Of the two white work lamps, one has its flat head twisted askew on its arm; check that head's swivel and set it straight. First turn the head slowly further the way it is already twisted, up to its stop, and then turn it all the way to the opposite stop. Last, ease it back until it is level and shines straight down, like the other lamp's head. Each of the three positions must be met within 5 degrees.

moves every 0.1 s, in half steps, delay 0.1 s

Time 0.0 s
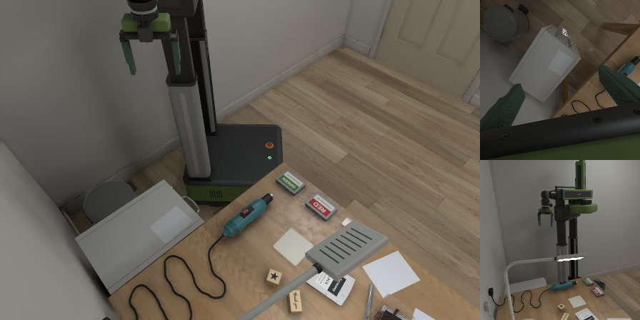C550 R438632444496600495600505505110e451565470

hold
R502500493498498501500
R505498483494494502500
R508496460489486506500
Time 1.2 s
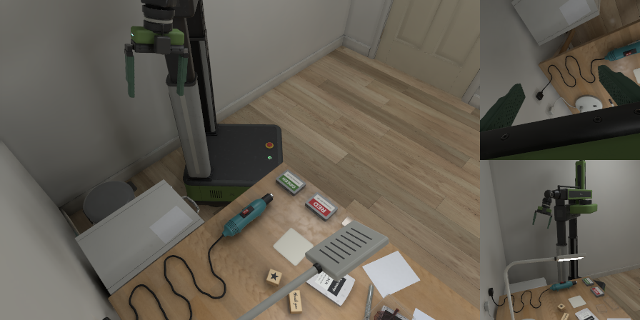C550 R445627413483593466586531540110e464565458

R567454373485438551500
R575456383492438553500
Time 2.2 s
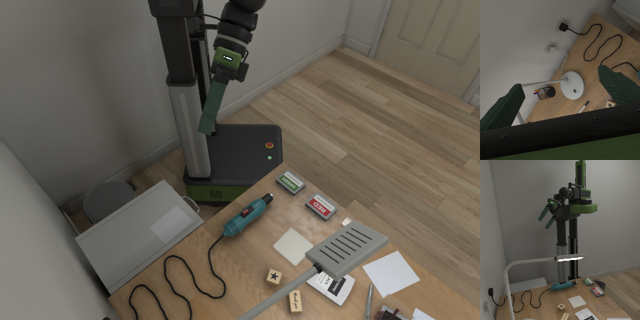C550 R479615370466574441489559580110e503565433

R640500456529444548500
R643500461530444550500
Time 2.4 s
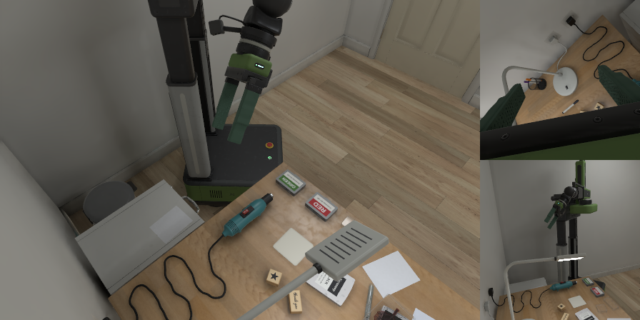C550 R492615364465573442462546581110e513565428

R647500465532444549500
R650500468532442549500
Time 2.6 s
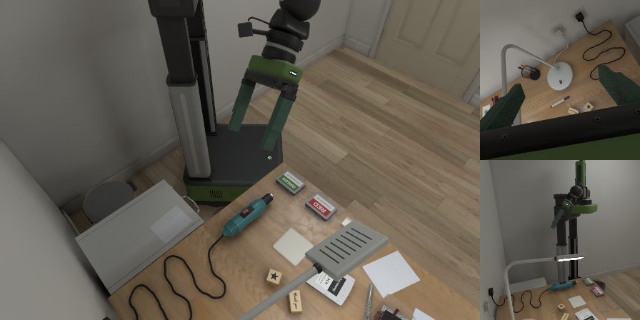C550 R504614361463573442444532576110e524565424

R653500473532442549500
R657500481533442548500
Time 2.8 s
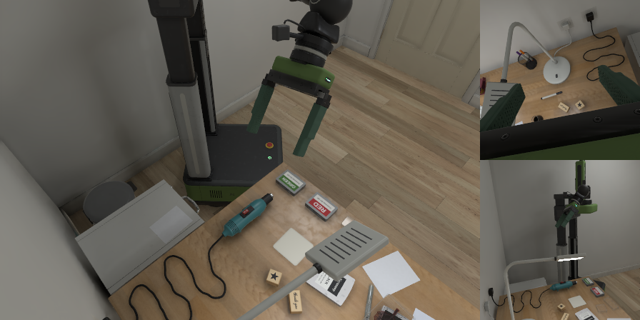C550 R516614358462573443429516568110e535565420

R661500485533444548500
R663500491533444548500
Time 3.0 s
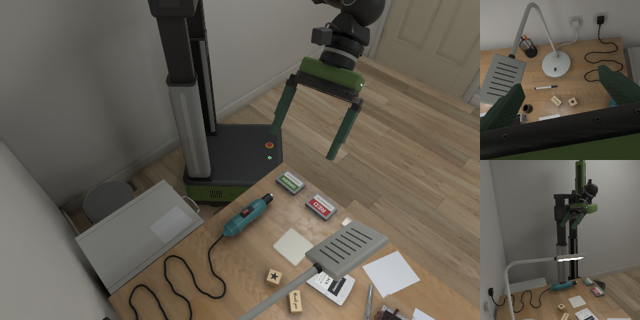C550 R525614357462573444420503559110e547565418

R666500494532444546500
R661500501533446543500
